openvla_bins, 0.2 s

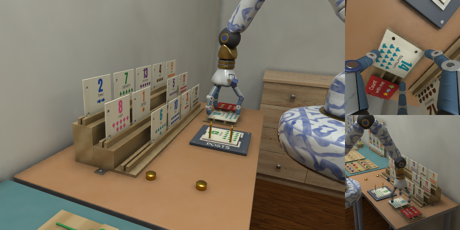R 181 -25 917, -6 95 32, -93 -17 33, 108, tips 0 -62 147, 54 31 147, -53 31 147. Base. Camera 301, 5 -95 -31

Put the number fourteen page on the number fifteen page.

128 128 128 128 128 128 234 128 124 128 131 130 128 125 130 128 128 128 128
